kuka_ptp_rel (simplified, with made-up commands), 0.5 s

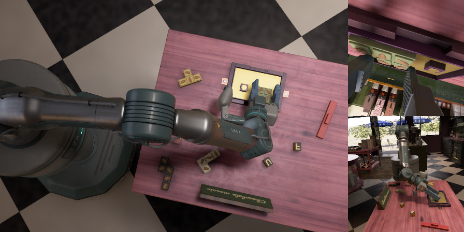R joints -10 67 72 -111 -60 48, 674 317 43, -5 81 -58, -100 -7 -1, 53. Torso joints 249. Base. Camera 513 -49 1272, -5 16 -99, 96 28 -1

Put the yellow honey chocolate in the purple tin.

PTP_REL {A1 -0.24, A2 -4.05, A3 6.44, A4 3.28, A5 2.68, A6 -1.79}
GRIP(32.7)
